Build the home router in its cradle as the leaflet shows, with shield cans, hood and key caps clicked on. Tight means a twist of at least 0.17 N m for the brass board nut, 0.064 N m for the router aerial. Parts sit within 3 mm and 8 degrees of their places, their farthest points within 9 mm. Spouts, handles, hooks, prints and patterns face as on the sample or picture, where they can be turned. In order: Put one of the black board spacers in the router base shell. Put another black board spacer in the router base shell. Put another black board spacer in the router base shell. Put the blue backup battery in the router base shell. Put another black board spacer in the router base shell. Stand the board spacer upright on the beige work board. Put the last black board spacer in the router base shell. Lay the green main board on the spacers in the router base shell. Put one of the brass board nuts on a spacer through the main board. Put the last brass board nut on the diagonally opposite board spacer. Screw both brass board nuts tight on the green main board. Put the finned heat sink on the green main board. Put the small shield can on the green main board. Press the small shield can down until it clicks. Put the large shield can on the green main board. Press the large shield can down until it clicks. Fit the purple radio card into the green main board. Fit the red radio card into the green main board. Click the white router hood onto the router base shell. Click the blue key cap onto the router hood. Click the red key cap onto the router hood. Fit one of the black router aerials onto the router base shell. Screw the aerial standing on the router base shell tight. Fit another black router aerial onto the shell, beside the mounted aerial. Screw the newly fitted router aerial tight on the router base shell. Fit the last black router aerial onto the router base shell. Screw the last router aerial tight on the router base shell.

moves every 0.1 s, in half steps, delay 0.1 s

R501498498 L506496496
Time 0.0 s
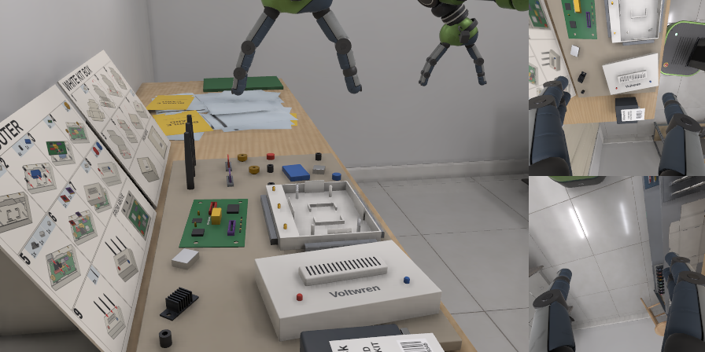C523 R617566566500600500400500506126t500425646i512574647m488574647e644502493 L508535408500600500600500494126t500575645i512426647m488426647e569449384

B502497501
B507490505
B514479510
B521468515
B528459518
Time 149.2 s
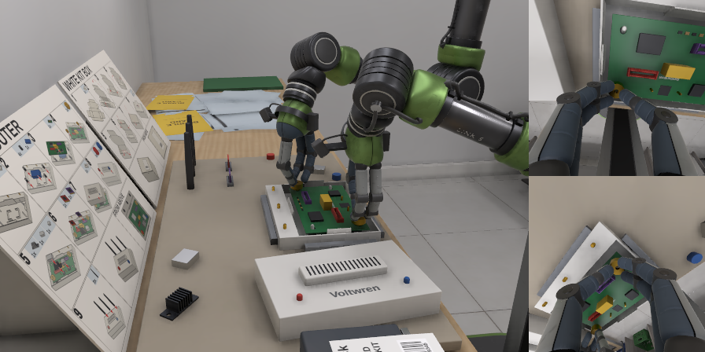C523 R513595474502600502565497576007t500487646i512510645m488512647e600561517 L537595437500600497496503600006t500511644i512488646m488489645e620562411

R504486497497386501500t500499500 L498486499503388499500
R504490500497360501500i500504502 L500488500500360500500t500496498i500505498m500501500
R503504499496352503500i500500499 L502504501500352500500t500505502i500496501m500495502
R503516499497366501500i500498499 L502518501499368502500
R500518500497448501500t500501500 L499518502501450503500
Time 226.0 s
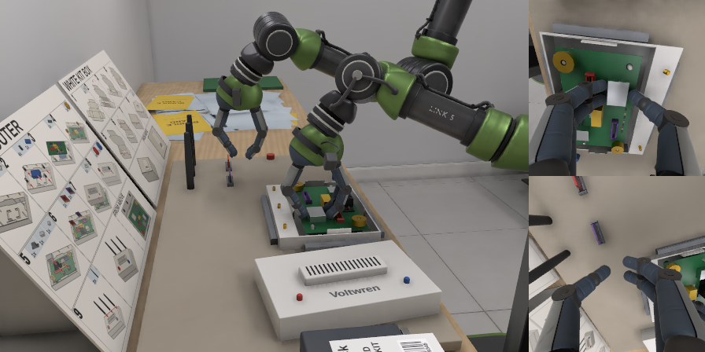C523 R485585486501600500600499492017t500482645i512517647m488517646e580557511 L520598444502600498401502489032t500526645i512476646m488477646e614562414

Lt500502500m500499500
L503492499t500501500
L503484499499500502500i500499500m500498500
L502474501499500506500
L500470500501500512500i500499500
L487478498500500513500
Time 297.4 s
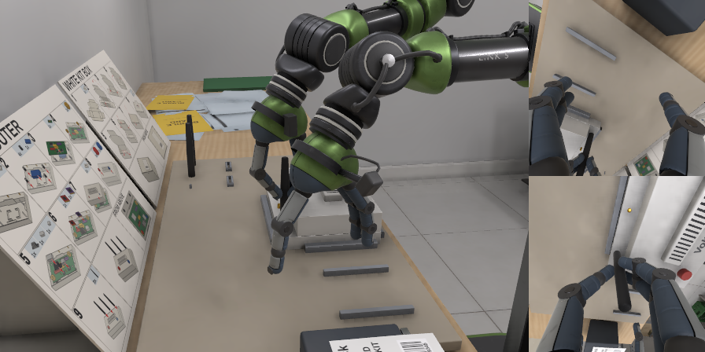C523 R505583432505600501589495545004t500489645i512511646m488510647e581509496 L516585389500600500415500447122t500570645i512431646m488431646e616517410

hold
Rt500511496
Rm500490496
hold
hold
R501500503501542498500
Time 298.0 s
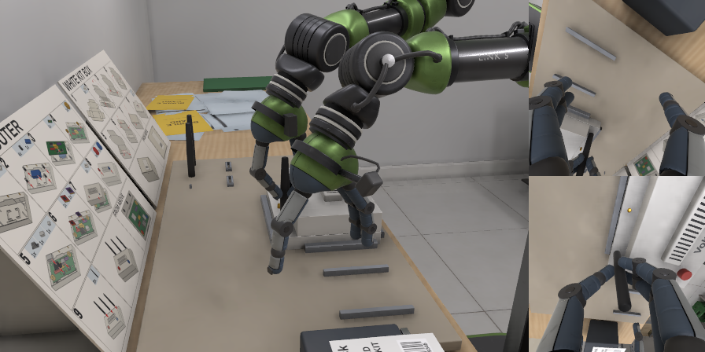C523 R505583432505600501589495545004t500489646i512510646m488510647e581509496 L516585389500600500415500447122t500570645i512431646m488431646e616517410

R500500504502584496500
R499500506502620496500
R501500507502632496500t500510496
R502500505500638496500t500508497i500492497m500491497
R504500506498640495500m500491496
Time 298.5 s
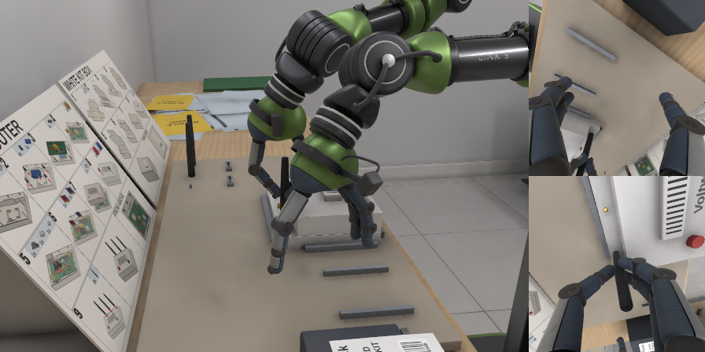C523 R505584433508600497597492478004t500489646i512510646m488510647e577505489 L516585389500600500415500447122t500570645i512431646m488431646e616517410

R504500506497640496500t500510496i500491496m500490496
R505500504497638496500t500511495i500489495m500489495
R505500503497638496500
R505500503495638497500
R506500501495640497500
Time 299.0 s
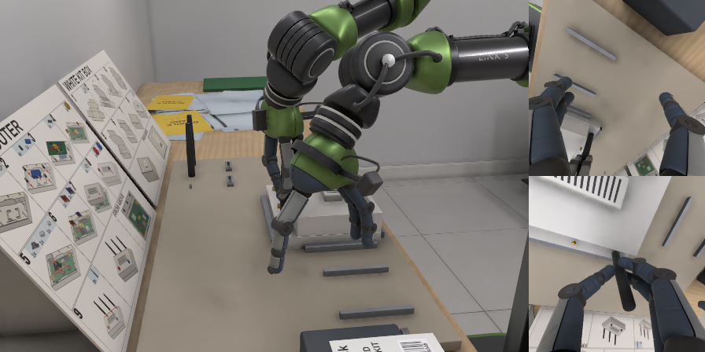C523 R506584434503599489531489406003t500490645i512510646m488510647e567496480 L516585389500600500415500447122t500570645i512431646m488431646e616517410

R506500501494640499500
R505500498496640498500
R504500497496638498500
R504500497498640499500
R502500496497640501500
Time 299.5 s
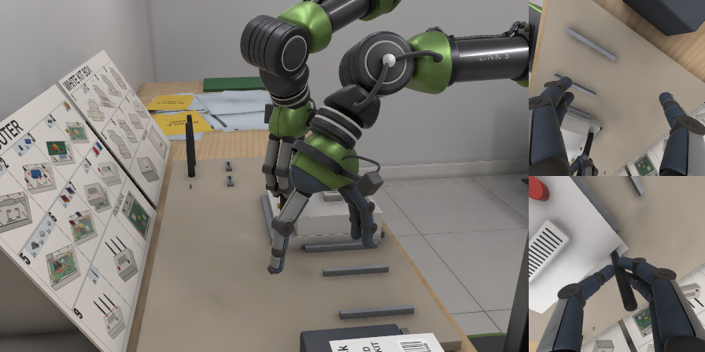C523 R507584434490599490435486425003t500489645i512510646m488510646e560491478 L516585389500600500415500447122t500570645i512431646m488431646e616517410

R502500496497640501500
R500500496496640500500
R498500495496640500500
R497500496496640500500
R496500498496640503500
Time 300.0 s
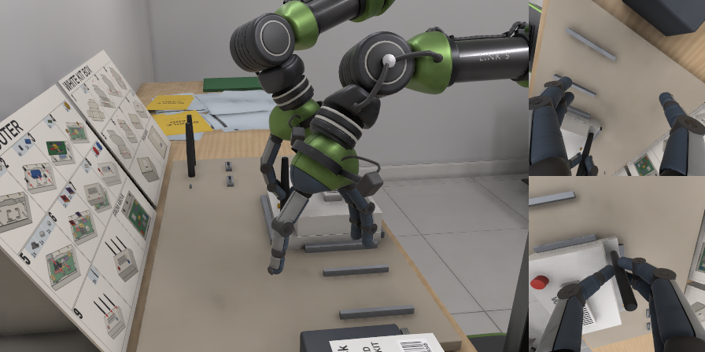C523 R507584433486599504403486517003t500489645i512510646m488510646e562495484 L516585389500600500415500447122t500570645i512431646m488431646e616517410

R495500497496642503500
R495500497496642503500
R494500499496642503500
R495500502496640503500
R494500504498640504500
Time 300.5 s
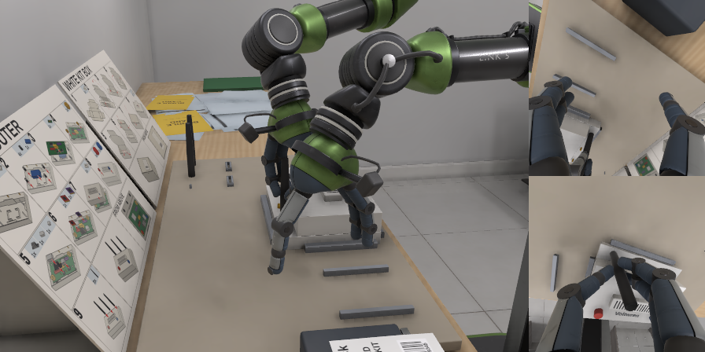C523 R506584432496599515466485593003t500489645i512510646m488509646e570503491 L516585389500600500415500447122t500570645i512431646m488431646e616517410

R494500504498638504500
R494500504498634504500i500491497
R496500503496602503500
R497500501496560503500
R499500502498522504500
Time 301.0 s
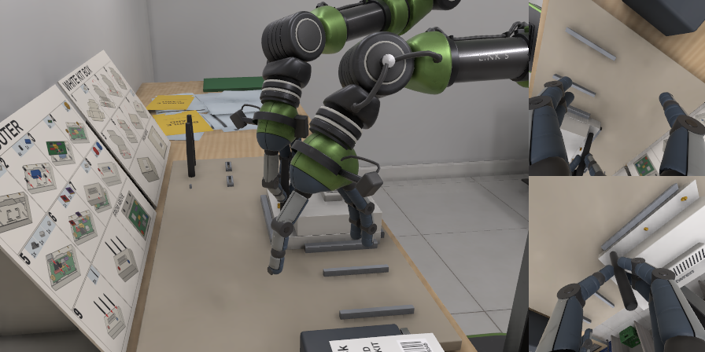C523 R505584432508599513550485586003t500489645i512510646m488509646e575506493 L516585389500600500415500447122t500570645i512431646m488431646e616517410

hold
hold
Rt500510496i500491496m500491496
R501500503500498500500t500505498i500496498m500496498
R501500503500492500500t500499500i500501500m500501500
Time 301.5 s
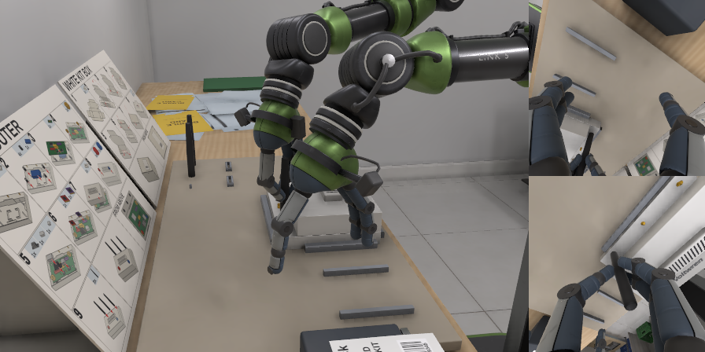C523 R505584432508599512558486580004t500489645i512510646m488510646e576507494 L516585389500600500415500447122t500570645i512431646m488431646e616517410

R501500503500478500500t500498500i500502500m500502500
R504502502500440500500t500497500i500503500m500503500
R505502503500402500500t500497500m500503500
R506502501500370500500i500502500
R506500501498358499500
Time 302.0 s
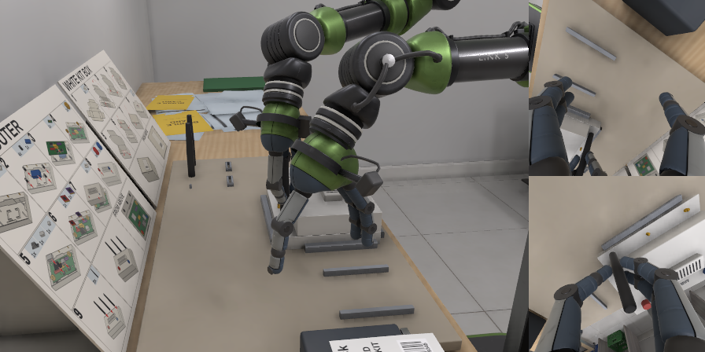C523 R506584433502599515513485598012t500484645i512513646m488513646e574505493 L516585389500600500415500447122t500570645i512431646m488431646e616517410

R504498500498352499500
R506498501498352499500
R504498502498352499500
R505500504498352499500
R505500504499352497500
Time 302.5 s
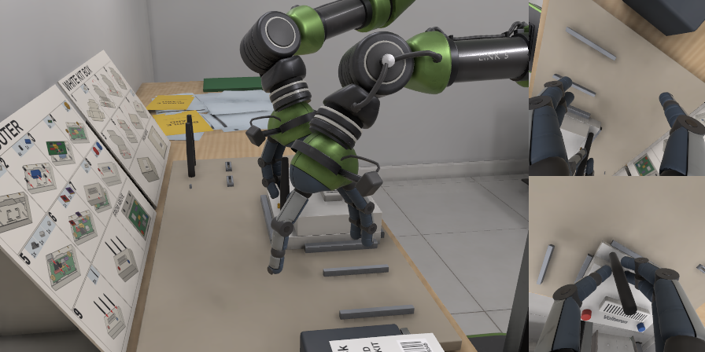C523 R506585433487599508419485556013t500484645i512514646m488514646e564499487 L516585389500600500415500447122t500570645i512431646m488431646e616517410

R504500506501352498500
R502498505501354498500
R502498505500354500500t500501500
R502498505500354500500
R501500507502352501500
